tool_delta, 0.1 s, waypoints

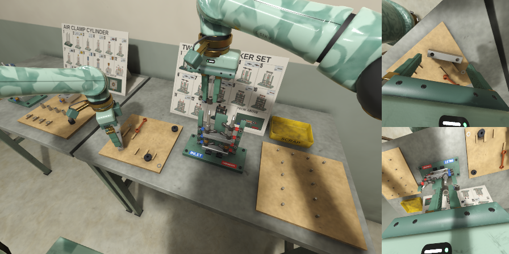R 53 266 368, 2 100 0, -94 2 35, 17. L -275 453 408, 0 100 0, -38 0 92, 110. Base. Camera 522, 0 72 69, 100 0 0

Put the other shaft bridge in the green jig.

R500499508500500500496 L500500509500500500494 B500501500
